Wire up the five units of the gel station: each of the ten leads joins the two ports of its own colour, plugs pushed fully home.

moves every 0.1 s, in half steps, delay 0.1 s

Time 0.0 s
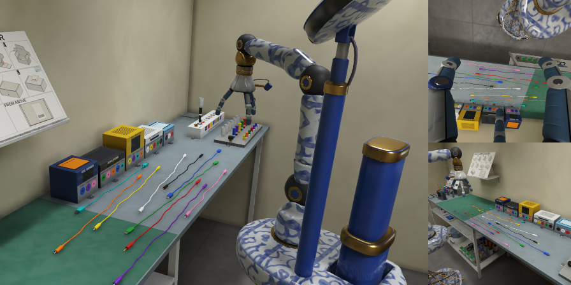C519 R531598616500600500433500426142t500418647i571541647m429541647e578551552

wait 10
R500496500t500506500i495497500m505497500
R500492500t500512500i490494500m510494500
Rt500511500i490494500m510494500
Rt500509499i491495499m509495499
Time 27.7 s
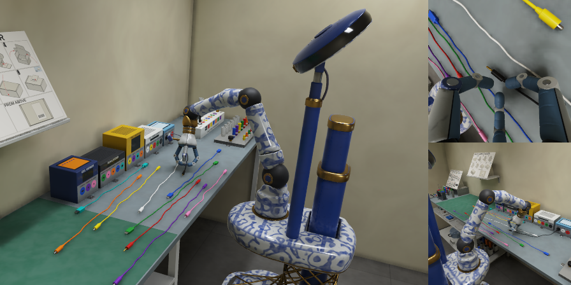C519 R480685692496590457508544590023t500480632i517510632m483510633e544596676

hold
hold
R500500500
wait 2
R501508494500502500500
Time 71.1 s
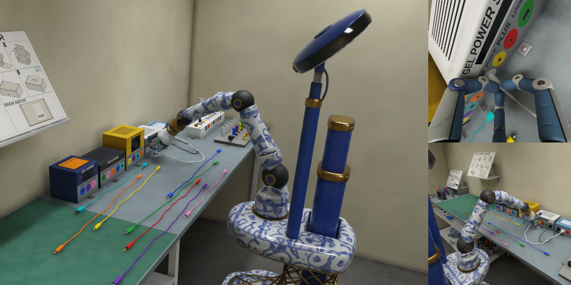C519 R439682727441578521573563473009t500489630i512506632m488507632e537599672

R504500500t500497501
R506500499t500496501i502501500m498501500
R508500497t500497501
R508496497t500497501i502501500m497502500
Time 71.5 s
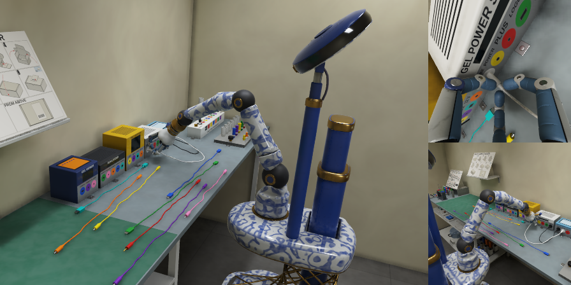C519 R440682727441578522573563473015t500485632i514508632m486508632e538598672

R511478495t500496500i503502500m497502500
R517460494t500497500
R527452491
R538454486
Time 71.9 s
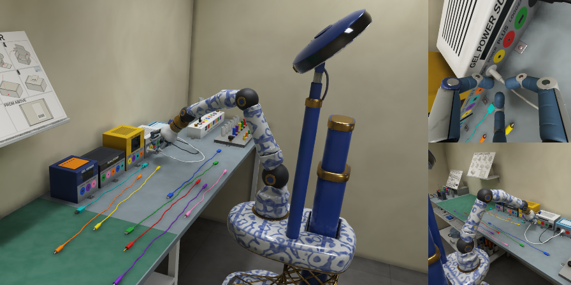C519 R443676726441578522573563473022t500481632i516509632m484509632e541596670

R542460485
R542464487
R531474490
R521484492
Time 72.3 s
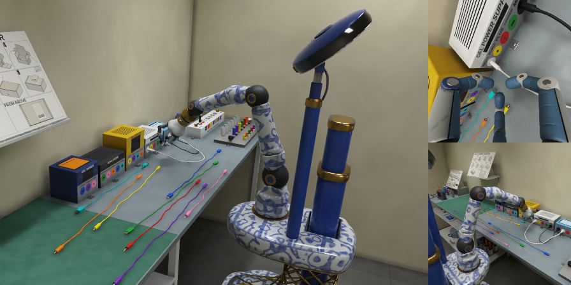C519 R452667723441578522573563473023t500481632i517510632m483510632e550591665

R510492497
hold
R500500500
hold
hold
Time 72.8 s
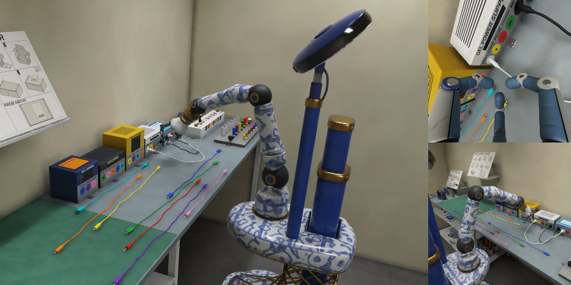C519 R454666722441578521573563473023t500481632i517510632m483510632e553590663

B500503500
B500512500
B500525500
B500536500
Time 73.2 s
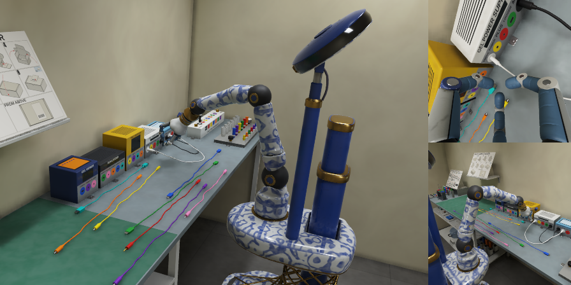C519 R453666720441578521573563473023t500481632i517510632m483510632e552590661

B500543501
B500546501
B500544500
B500538500
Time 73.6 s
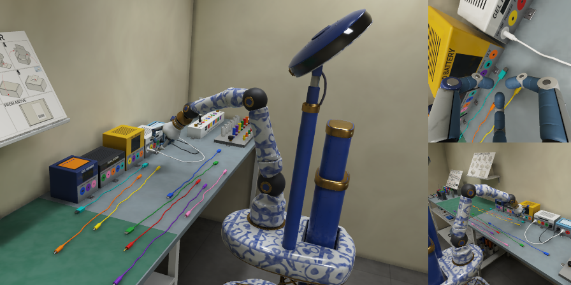C519 R446666700441578521573563473023t500481632i517510632m483510632e546590644

B500528500
B500516500
hold
hold
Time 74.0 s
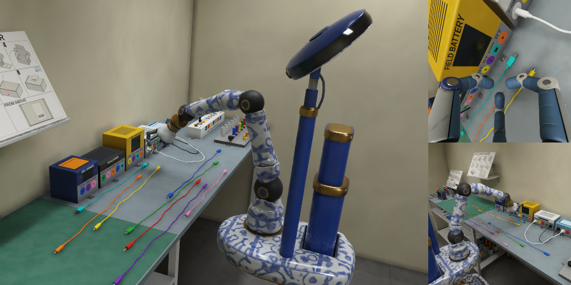C519 R443666690441578522573563473023t500481632i517510632m483510632e542590632

hold
hold
hold
hold
R500504500505498495500
